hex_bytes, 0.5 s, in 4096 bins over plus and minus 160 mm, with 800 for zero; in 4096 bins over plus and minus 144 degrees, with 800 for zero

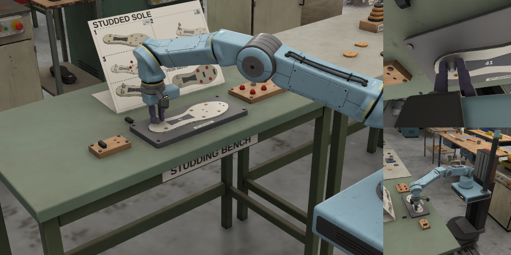R -125 688 1420, 0 100 0, 83 0 56, 16. Base. Camera 1608, -1 45 89, 100 3 0

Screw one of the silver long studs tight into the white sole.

853827802800800B33FFF800800800
